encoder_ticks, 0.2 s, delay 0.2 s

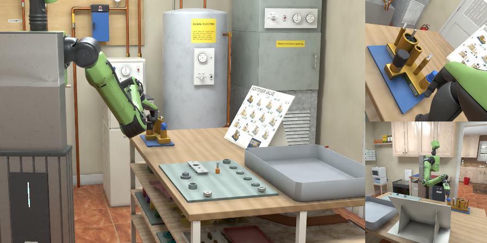R joints 11 28 112 -98 48, 492 -362 926, 0 -1 -100, 67 -74 1, 21, tips 15 22 124, 15 72 125, 7 44 74, -10 41 66. Torso joints 743. Base. Camera -1945 -544 1401, 98 1 -18, 1 -100 0
2175,2368,3325,928,2598,21,15,22,124,15,72,125,7,44,74,-10,41,66,743,0,0,2048

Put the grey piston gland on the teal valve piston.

2174,2369,3326,926,2603,21,15,22,124,15,72,125,6,43,73,-10,41,66,743,0,0,1957
